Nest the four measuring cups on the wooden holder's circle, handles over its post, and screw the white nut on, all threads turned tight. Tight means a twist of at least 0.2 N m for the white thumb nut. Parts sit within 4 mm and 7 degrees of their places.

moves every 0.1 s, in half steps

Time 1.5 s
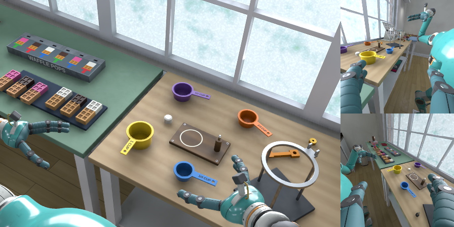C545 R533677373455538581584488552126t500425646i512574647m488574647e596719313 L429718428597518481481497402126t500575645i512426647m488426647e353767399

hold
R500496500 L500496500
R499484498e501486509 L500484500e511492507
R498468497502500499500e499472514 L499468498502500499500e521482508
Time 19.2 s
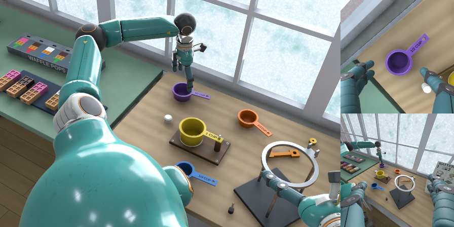C545 R573644355505538592599488500126t500425646i512574647m488574647e591689274 L525727516503600505532504405096t500557646i512444647m488443647e450670494

L502550496490500506500
L502550499491500505500t500500501i500501500m500501500
L500542500t500497500i500503500m500503500
L500530500t500503500i500501500m500501500
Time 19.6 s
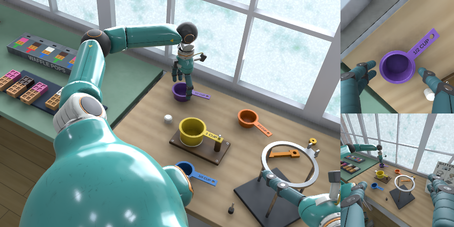C545 R573644355505538592599488500126t500425646i512574647m488574647e591689274 L525737516500600500532500405089t500553646i512447647m488447647e453675494

L500516500t500498500i500504500m500504500
Li500501500m500501500
Lt500497500i500503500m500503500
Lt500500499i500499500m500499500
Lt500497499i500504500m500504500
Lt500490500i500512500m500512500
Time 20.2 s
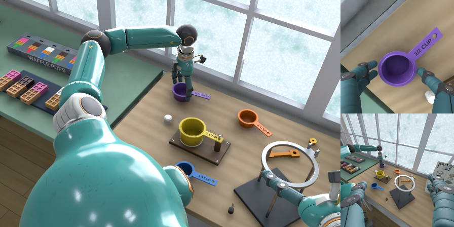C545 R573644355505538592599488500126t500425646i512574647m488574647e591689274 L525738516500600500532500405084t500551645i512450647m488450647e453676494

L502500499t500489500
Lt500490500i500505500m500505500
Lt500501500i500501500m500500499
Lt500497500i500503500m500503500
Lt500494500i500507500m500507500
Lt500492500
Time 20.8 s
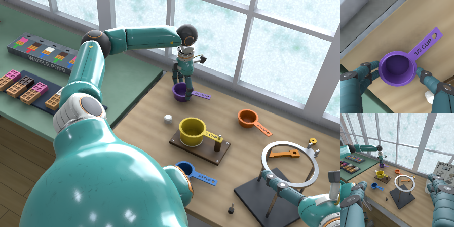C545 R573644355505538592599488500126t500425646i512574647m488574647e591689274 L525738515500600500532500405076t500548646i512456647m488456647e453676494

Lt500490500i500509500m500508500
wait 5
L500476500
L500452496503500498500
L505438478519502489500
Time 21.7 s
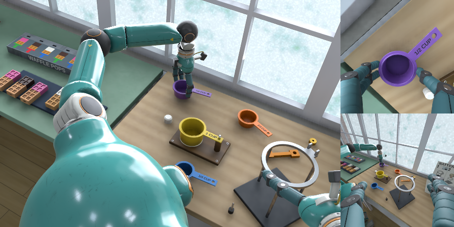C545 R573644355505538592599488500126t500425646i512574647m488574647e591689274 L525733515501600501532501405075t500548646i512456647m488457647e453674494

L509438453533504478500
L515438421538506470500
L520442397533508469500
L520450385517508478500
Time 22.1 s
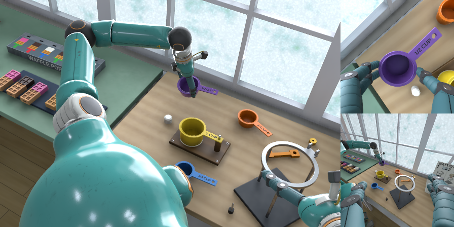C545 R572644355505538592599488500126t500425646i512574647m488574647e591689274 L529719500522594526530519407075t500548646i512456647m488457647e442666493

L517460380501508490500
L513476375491510501500
L509490375484510508500
L507502384474508523500
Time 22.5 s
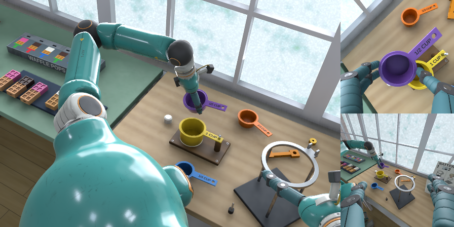C545 R573644355505538592599488500126t500425646i512574647m488574647e591689274 L533713473526594521524514404075t500548646i512456647m488457647e451667494

L505508396468508536500e597514498
L505510415472506535500
L502508438482504527500
L500504465489504516500
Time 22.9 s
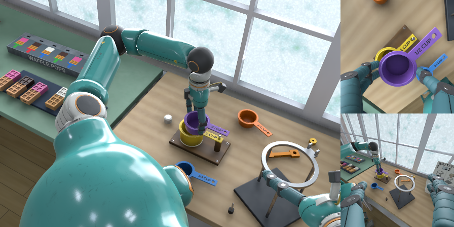C545 R573644355505538592599488500126t500425646i512574647m488574647e591689274 L533715453503600502519501402075t500548646i512456647m488457647e470670493

L500500488
hold
hold
L497508523501498497500
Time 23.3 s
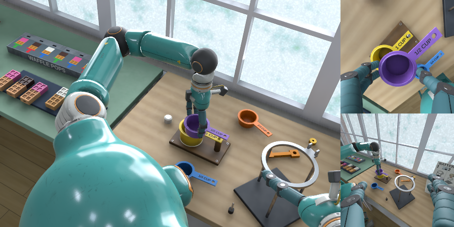C545 R573644355505538592599488500126t500425646i512574647m488574647e591689274 L533715452500600499518499402075t500548646i512456647m488457647e471671492

L493514542501498495500
L491514543501500495500
L493512535502500496500
L498516520
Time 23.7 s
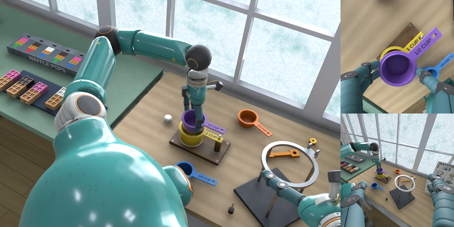C545 R572644355505538592599488500126t500425646i512574647m488574647e591689274 L531718460504600501518500402075t500548646i512456647m488457647e463671494

L499520505
L500520500
L500518500
L500518500
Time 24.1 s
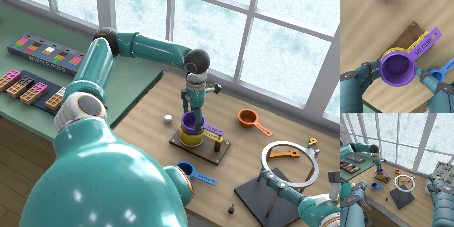C545 R573644355505538592599488500126t500425646i512574647m488574647e591689274 L531722461504600501519500402075t500548646i512456647m488457647e462673494

L500518500
L500516500
L500514500
L500512500
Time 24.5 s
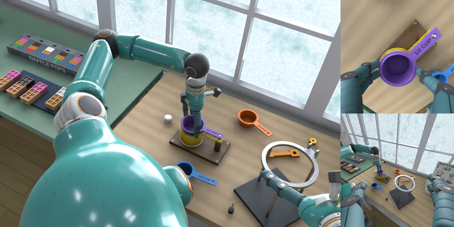C545 R573644355505538592599488500126t500425646i512574647m488574647e591689274 L531726461504600501519500402075t500548646i512456647m488457647e462675494

L500510500
L500506500
hold
hold
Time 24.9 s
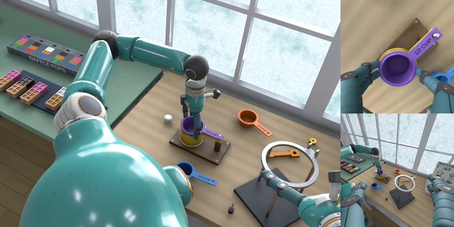C545 R573644355505538592599488500126t500425646i512574647m488574647e591689274 L531728461504600501519500402075t500548646i512456647m488457647e462676494

Lt500495500i500504500m500503500
Lt500499500i500500501m500500501
Lt500502500i500498500m500498500
L500494500t500503500i500497500m500497500
L502476499t500504500i500496500m500496500
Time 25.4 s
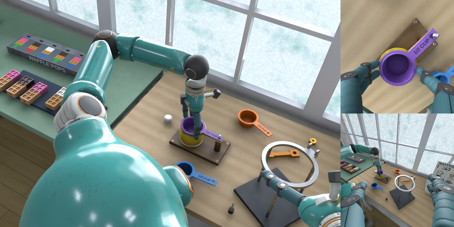C545 R573644355505538592599488500126t500425646i512574647m488574647e591689274 L531726461504600501518500402080t500551646i512454647m488454647e462675494

L508458502502502496500t500507500i500492500m500491500
L533460515514508480500t500504500
L561472528524514467500
L589488540527520467500i500498499
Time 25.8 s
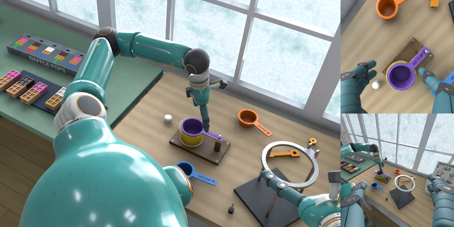C545 R572644355505538592599488500126t500425646i512574647m488574647e591689274 L541719466521597512512510401092t500555646i512447647m488446647e463673494

L610498546524524474500
L619508550517526485500
L617514551512526497500
L602518546502522511500
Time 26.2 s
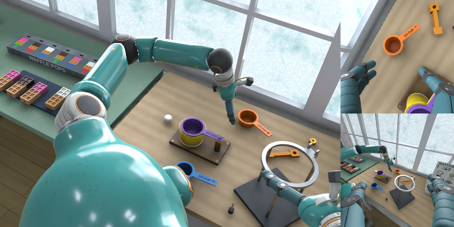C545 R573644355505538592599488500126t500425646i512574647m488574647e591689274 L567721477530594517493520402092t500555646i512446647m488446647e476676491

L585520537493518523500
L573522533489516528500
L560520527488514526500
L543514516489510521500
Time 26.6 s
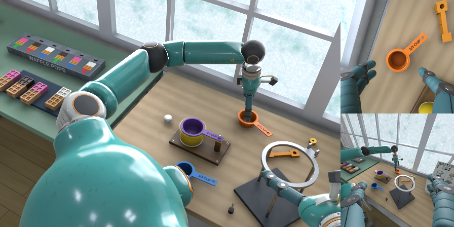C545 R573644355505538592599488500126t500425646i512574647m488574647e591689274 L581726483512599507479509403092t500555646i512446646m488446647e497676482

L519506505494506513500
L504502500
hold
hold
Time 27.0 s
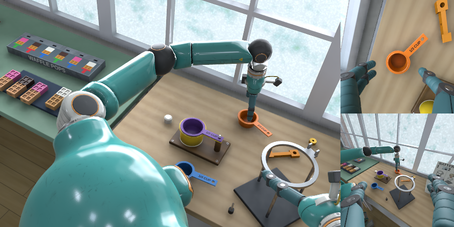C545 R573644355505538592599488500126t500425646i512574647m488574647e591689274 L582726483508600505477507403092t500555646i512446646m488446647e503675478

L501518502496500505500t500494500i500505500m500504500
L501536502493500511500
L501546502495500510500i500505500
L501546502495500508500t500500499i500501500m500499500
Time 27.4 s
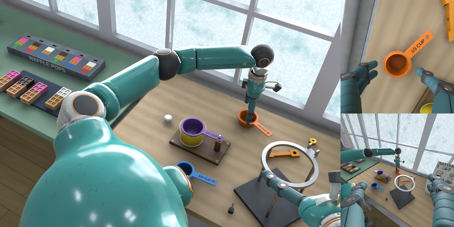C545 R573644355505538592599488500126t500425646i512574647m488574647e591689274 L582734484502600501477501403083t500550646i512451646m488449647e506677476

L501540502t500499500i500503500m500502500
L503530501t500501500i500501500m500503500
L500516500i500503500m500502499
Lt500495500i500505500m500504500
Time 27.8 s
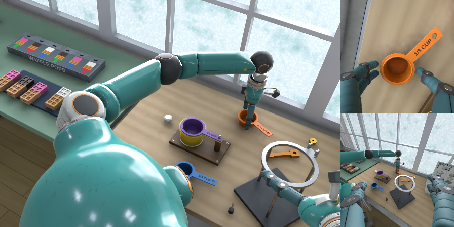C545 R573644355505538592599488500126t500425646i512574647m488574647e591689274 L582739484501600500477500403081t500550646i512452646m488452647e508680474

Lt500499500i500502500m500501500
Li500499500
Lt500498500i500504500m500504500
L502500499501500502500t500489500i500512500m500512500
Li500512500
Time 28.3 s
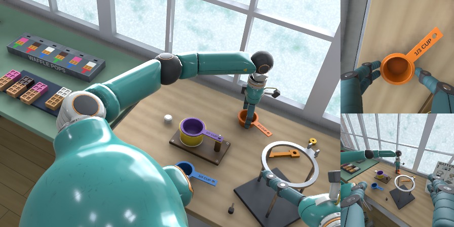C545 R573644355505538592599488500126t500425646i512574647m488574647e591689274 L582739484500600500477500403069t500544646i512459647m488458647e508680474

Lt500490500i500505500m500510500
Lt500499500i500503500m500500499
Lt500495500i500505500m500502500
Lt500492499i500508499m500505499
hold
Lt500490499i500509499m500506499
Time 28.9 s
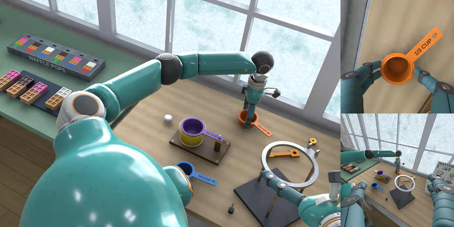C545 R573644355505538592599488500126t500425646i512574647m488574647e591689274 L582739484500600500477500403067t500544646i512459647m488460646e508680474

Li500509499m500506500
hold
L500496500
L500480500
L499460498501500497500
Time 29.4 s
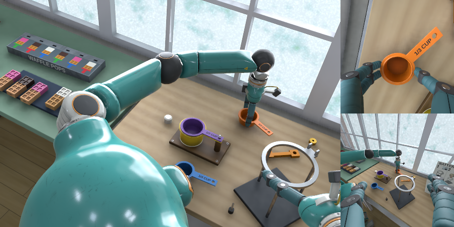C545 R573644355505538592599488500126t500425646i512574647m488574647e591689274 L582736484500600500477500403067t500544646i512460647m488460647e508679474

L492448498508502486500
L482444494515506475500
L463444489520510471500
L447442483520514471500
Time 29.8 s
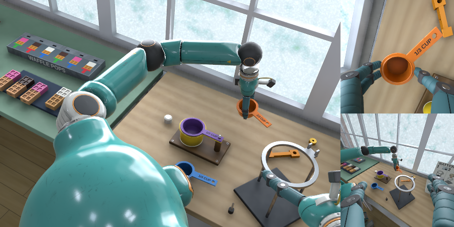C545 R573644355505538592599488500126t500425646i512574647m488574647e591689274 L577724482519597512473517405067t500544646i512460647m488460647e495675483

L437442477520516474500
L431444474517516482500
L431450474516516488500
L441462480514514489500
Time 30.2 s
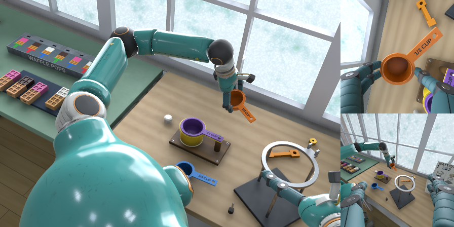C545 R573644355505538593599488500126t500425646i512574647m488574647e591689274 L563712477534591522466534412067t500544646i512460647m488460647e476670491

L460478484509510492500
L481490492
hold
hold
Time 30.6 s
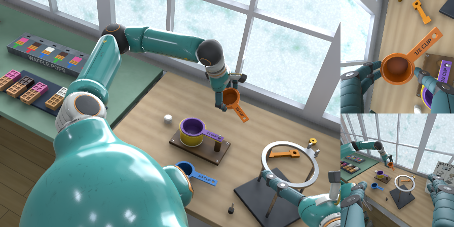C545 R573644355505538592599488500126t500425646i512574647m488574647e591689274 L559710476537590523464537414067t500544646i512460647m488460647e470668493

hold
B498499504
B491496518
B483493535
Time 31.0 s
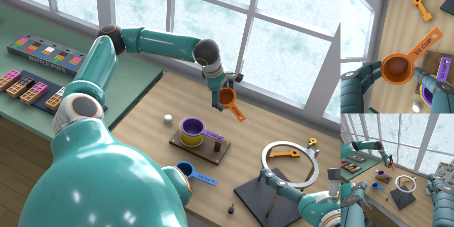C545 R572645357501538592599488504126t500425646i512574647m488574647e592689275 L554710477536590524467536413067t500544646i512460647m488460647e466668491

B477491545
B477490544
B483493533
B493497515
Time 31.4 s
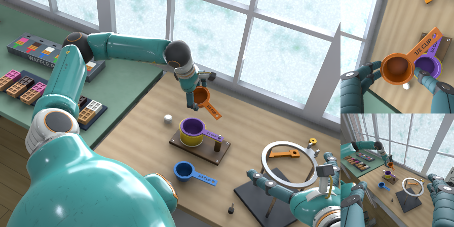C545 R566644357491538592598488515126t500425646i512574647m488574647e596689281 L534709475534590529478537410067t500544646i512460647m488460647e444668480

L506504506500500500500
hold
hold
hold
